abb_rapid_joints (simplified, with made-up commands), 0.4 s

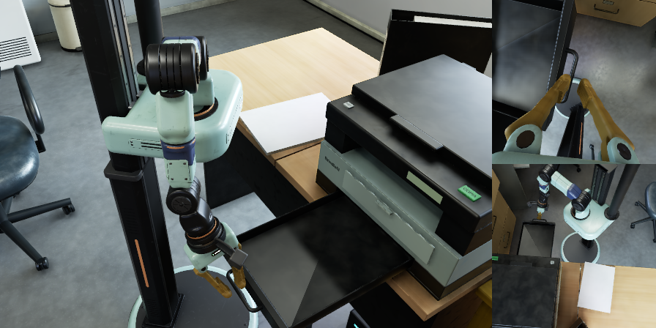R joints 76 59 114 -86 -19 61, 198 -264 62, 35 -6 -94, -73 -64 -23, 14. Torso joints 769. Camera 315 -744 783, -14 75 -65, 98 18 0
MoveAbsJ [76.3,58.5,114.2,-85.5,-18.7,61.0], v10, fine, tool0;
g_MoveTo 14.3;
Set_torso [769.3];

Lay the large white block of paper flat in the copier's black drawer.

MoveAbsJ [70.7,45.6,123.2,-107.4,-19.6,69.4], v300, fine, tool0;
